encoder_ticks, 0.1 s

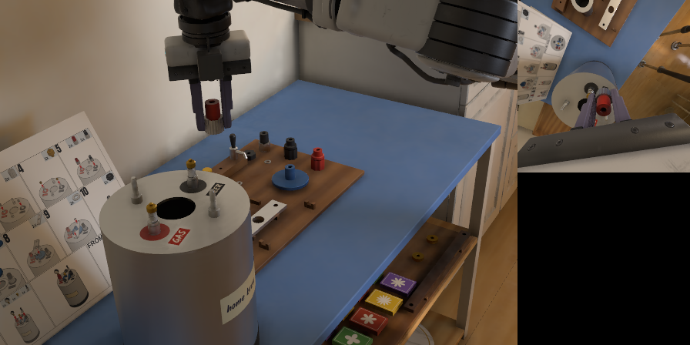R joints -88 112 81 106 67 93 -142, 636 237 356, 0 0 -100, -85 -53 0, 26. Torso joints 630. Base. Camera 215 1001 776, 36 -78 -51, -92 -39 -5
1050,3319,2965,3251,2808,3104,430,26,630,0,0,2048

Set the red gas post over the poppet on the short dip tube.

1039,3311,2986,3184,2828,3108,397,0,631,0,0,2048
